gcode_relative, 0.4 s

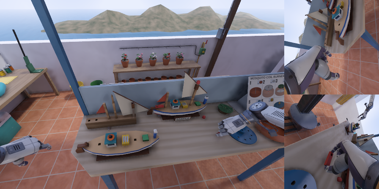R 467 -535 40, 33 10 -94, -31 95 -1, 34, tips 15 12 125, 14 78 125, 7 44 64, -10 41 57, -21 39 56. L 418 399 138, 26 22 -94, -65 76 0, 46, tips 15 -5 125, 15 -89 125, 7 -43 74, -10 -40 66, -21 -39 60. Base. Camera 136 -12 640, 78 -10 -61, -13 -99 0

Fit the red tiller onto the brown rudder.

T1 G91 G1 X0.0 Y79.5 Z45.1 A0.3 B0.0 C-2.2 S20.0
T2 G91 G1 X0.0 Y0.0 Z0.0 A0.0 B0.0 C0.0 S46.4
